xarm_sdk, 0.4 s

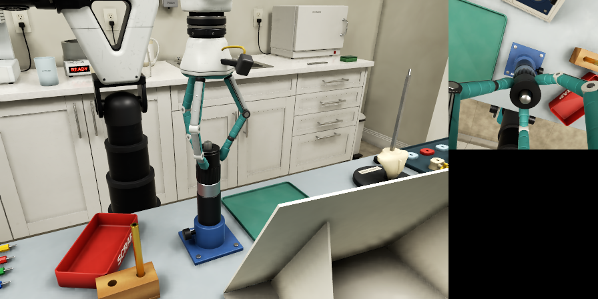R 432 91 188, 0 0 -100, -19 -98 0, 34, tips 0 -21 197, 24 12 199, -19 12 199. Base. Camera 927 -98 432, -84 37 -40, 40 91 0
arm.set_servo_cartesian([432.1, 90.5, 187.7, 179.9, 0.1, -10.7])
arm.set_gripper_position(165)
arm.move_thumb(0.0, -21.3, 197.4)
arm.move_index(23.5, 11.6, 198.7)
arm.move_middle(-19.0, 12.1, 198.5)
base.move(0.0, 0.0, 0.0)

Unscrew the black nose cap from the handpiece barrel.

arm.set_servo_cartesian([434.1, 89.7, 189.2, 179.9, 0.2, -14.2])
arm.set_gripper_position(186)
arm.move_thumb(0.0, -24.0, 197.9)
arm.move_index(25.5, 13.1, 199.3)
arm.move_middle(-20.8, 13.7, 198.6)
